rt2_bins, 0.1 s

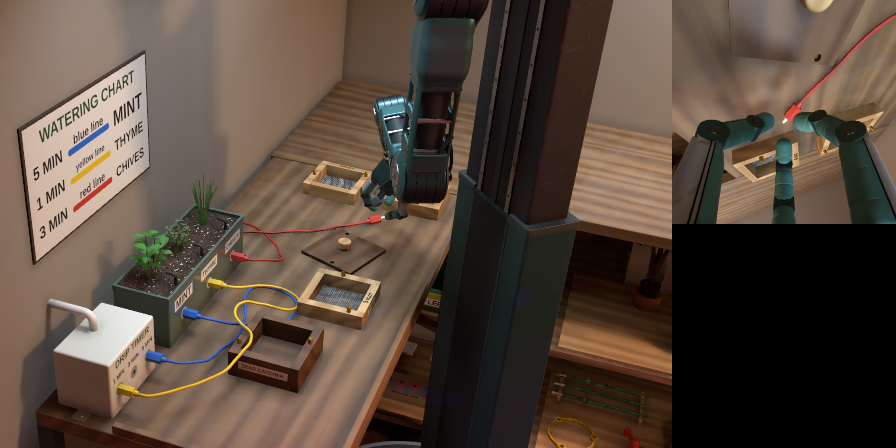R -27 -318 74, -6 -44 -90, 16 -89 42, 24, tips 0 -20 152, 18 10 152, -18 10 152. Base. Camera 837 1218 1042, -38 -78 -50, -91 41 6

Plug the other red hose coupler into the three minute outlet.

0 121 126 126 127 122 107 213 128 128 128 128 128 128 128 128 128 128 128 128
